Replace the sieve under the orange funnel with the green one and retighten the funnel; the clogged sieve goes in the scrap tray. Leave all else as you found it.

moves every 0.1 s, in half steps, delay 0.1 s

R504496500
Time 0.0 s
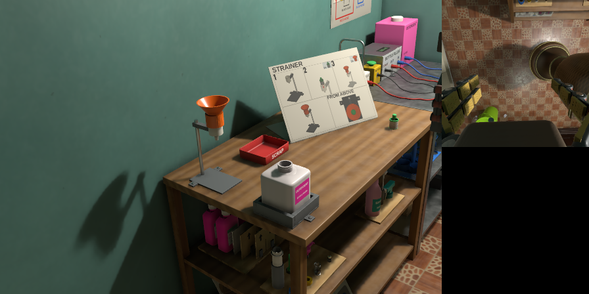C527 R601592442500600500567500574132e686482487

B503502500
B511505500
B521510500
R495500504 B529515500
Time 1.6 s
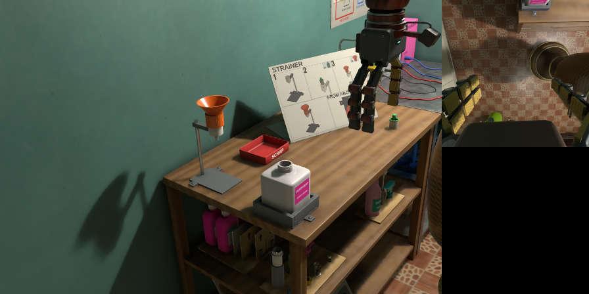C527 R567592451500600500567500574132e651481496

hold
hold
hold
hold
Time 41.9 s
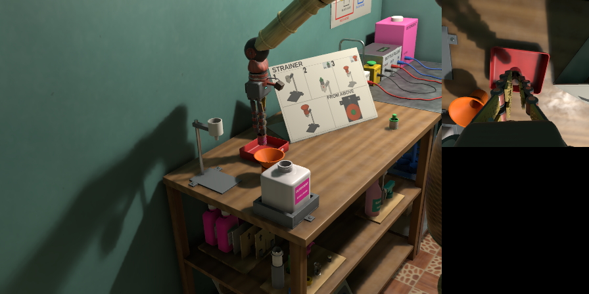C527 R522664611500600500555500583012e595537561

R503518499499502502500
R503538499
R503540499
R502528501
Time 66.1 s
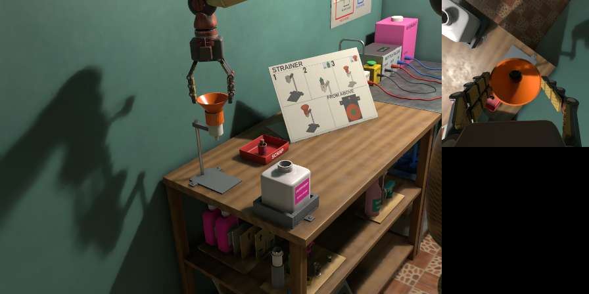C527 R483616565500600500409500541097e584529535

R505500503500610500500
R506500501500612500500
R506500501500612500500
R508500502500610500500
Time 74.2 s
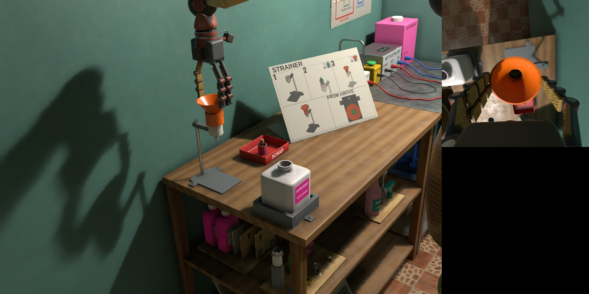C527 R483616566500600500461500592098e583529536

R503498499500608500500
R504498500500610500500
R504498500500610500500
R504498500500608500500
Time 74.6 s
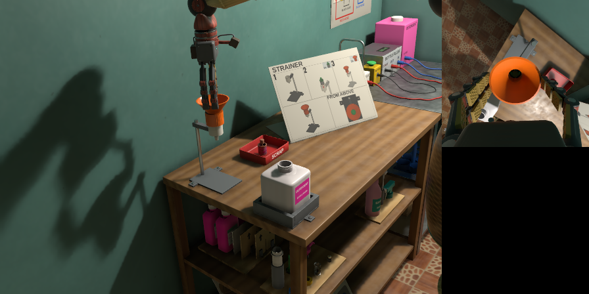C527 R483616566500600500532500595098e583530536

R504498500500608500500
R504498500502610501500
R504498500502610501500
R504498500500608500500
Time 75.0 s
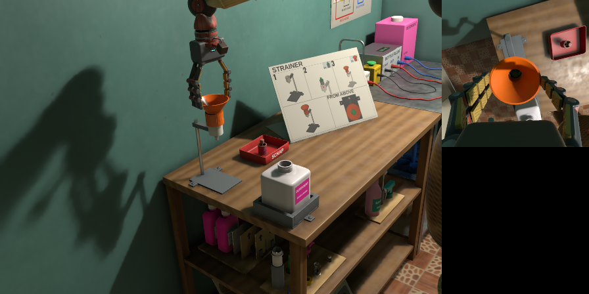C527 R483617565500600500596500530098e583529536

R503498502500608500500
R504498500501610498500
R504498500501610498500
R504498500501608498500
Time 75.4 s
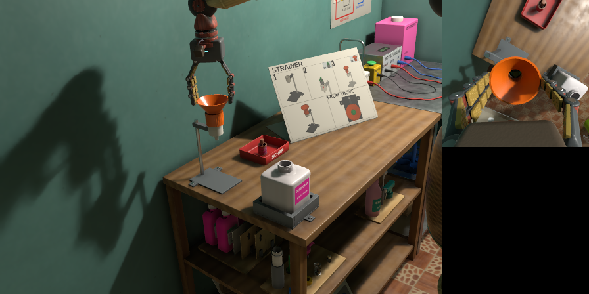C527 R483617565499600500591500458098e583529536

R504498500501608498500
R504498500501610498500
R504498500500610500500
R504498500500600500513
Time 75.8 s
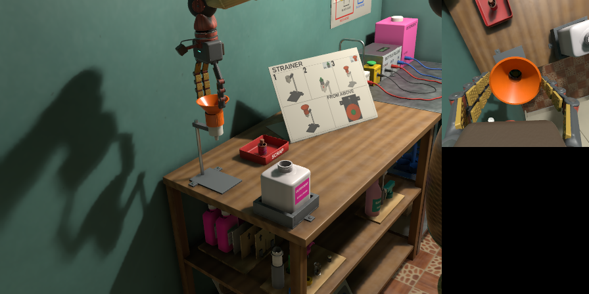C527 R483617565500600500530500405098e583529535

R504498500500562500500
R504498500500522500500
hold
hold
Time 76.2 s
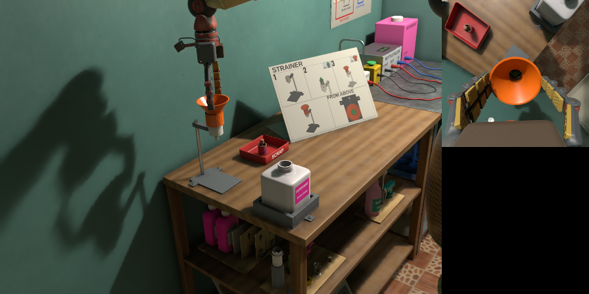C527 R483617566500600500491500400105e583530536

hold
R505494499500492500500
R504496500500452500500
R504496500500412500500
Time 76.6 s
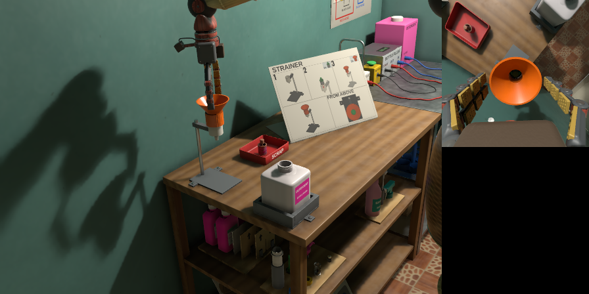C527 R483617566500600500507500400111e583530535

R504496500499394502500
R503496499499390502500
R504496500500390500500
R504496500500392500500
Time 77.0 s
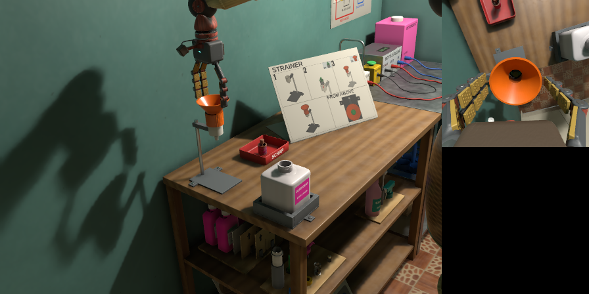C527 R483617566500600500571500430111e583529535

R504496500500392500500
R504496500500390500500
R505496499500390500500
R504496500500392500500
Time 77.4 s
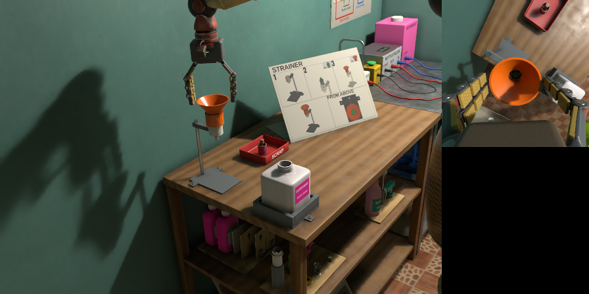C527 R483617566500600500599500516111e583529535

R504496500500392500500
R504496500500392500500
R504496500500392500500
R503496499500390500500
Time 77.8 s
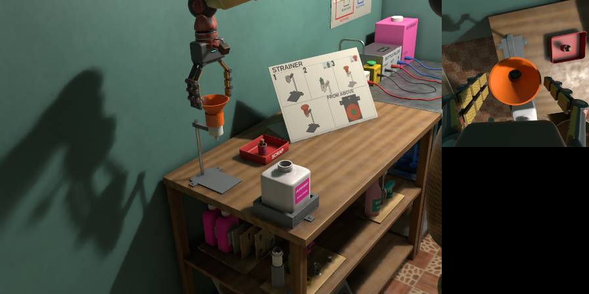C527 R483617566500600500554500584111e583529535

R503496499500390500500
R504496500500392500500
R504496500500392500500
R504496500500392500500
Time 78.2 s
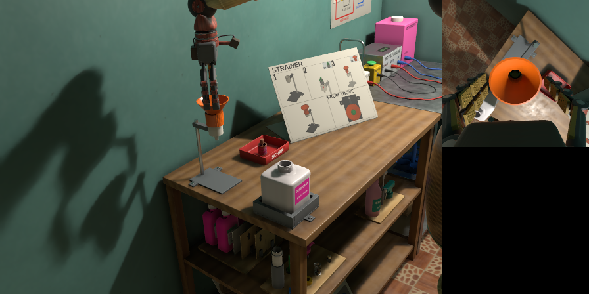C527 R483617566500600500484500599111e583529535

R504496500500392500500
R503496499500390500500
R503496499500390500500
R504496500500392500500
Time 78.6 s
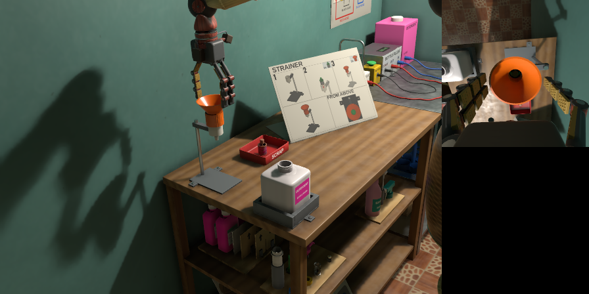C527 R483617566500600500416500554111e583530535

R504496500500392500500
R504496500497392501500
R504496498497392501500
R504496500500390500500
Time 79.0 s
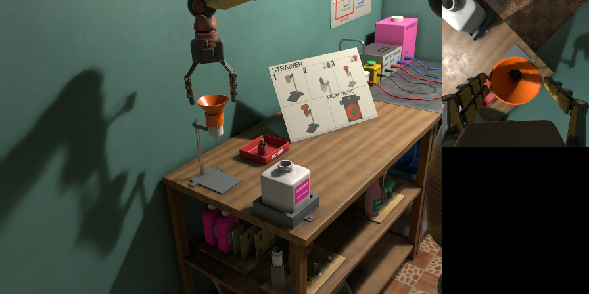C527 R483617566500600499403500474111e583530536

R504496500502390501500
R503496499499400502500
R505496499499438502500
R504496500500478500500
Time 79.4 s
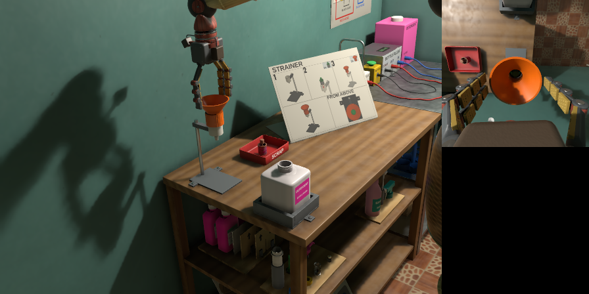C527 R483617566500600500451500413111e583529536

hold
R503496499500502500479
hold
hold
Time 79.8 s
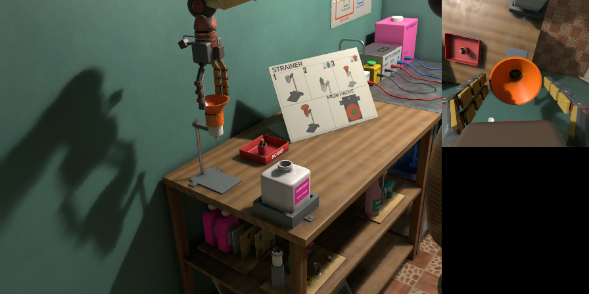C527 R483617566500600500452500412110e583530536

hold
hold
hold
hold
